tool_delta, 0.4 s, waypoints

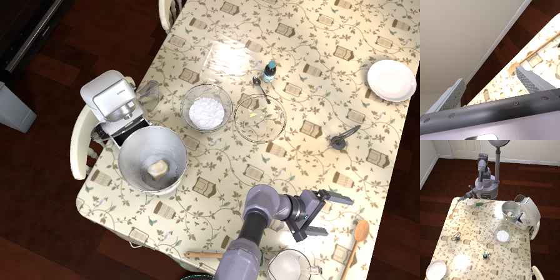R 353 1011 160, 86 51 -4, -43 67 -61, 110. Camera 1302, 0 93 36, 100 0 0

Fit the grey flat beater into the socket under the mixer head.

R436488520499484553500
